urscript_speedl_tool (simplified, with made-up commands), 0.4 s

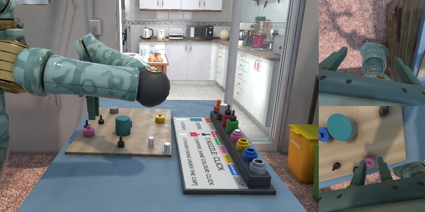R -208 291 841, 1 100 1, -10 1 -99, 28. L -566 154 1059, 0 100 0, 95 0 -32, 110. Base. Camera 384, 0 30 96, 100 -1 0

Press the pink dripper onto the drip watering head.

right: speedl(in_tool([-0.058, -0.024, 0.046, 0.00, -0.02, -0.04]), a=5)
right: rq_move(191)
left: speedl(in_tool([0.000, 0.000, 0.000, 0.00, 0.00, 0.00]), a=5)
left: rq_move(0)
set_base([0.000, 0.000, 0.000])
